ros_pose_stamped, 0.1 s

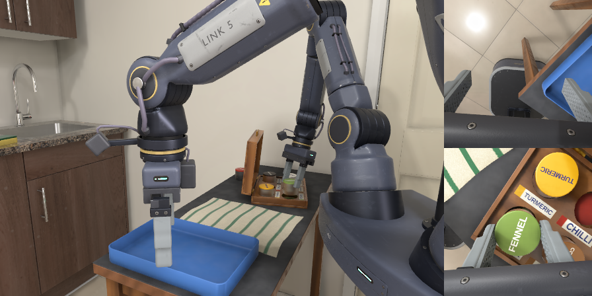R 121 -476 73, 26 9 -96, 35 -94 0, 51. L 510 64 182, 0 0 -100, 0 -100 0, 110. Base. Camera 481 501 411, -12 -97 -21, -99 12 1
right_pose: {position: {x: 0.1213, y: -0.4758, z: 0.0732}, orientation: {x: -0.975, y: -0.176, z: -0.136, w: 0.024}}
right_gripper: {position: 0.0508}
left_pose: {position: {x: 0.5100, y: 0.0639, z: 0.1821}, orientation: {x: -1.000, y: 0.000, z: 0.001, w: 0.001}}
left_gripper: {position: 0.1100}
base: {forward: 0.0000, left: 0.0000, turn_left: 0.000}

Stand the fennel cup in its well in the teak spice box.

right_pose: {position: {x: 0.1212, y: -0.4758, z: 0.0740}, orientation: {x: -0.974, y: -0.177, z: -0.137, w: 0.027}}
right_gripper: {position: 0.0400}
left_pose: {position: {x: 0.5100, y: 0.0638, z: 0.1821}, orientation: {x: -1.000, y: 0.000, z: 0.000, w: 0.000}}
base: {forward: 0.0000, left: -0.0001, turn_left: 0.000}
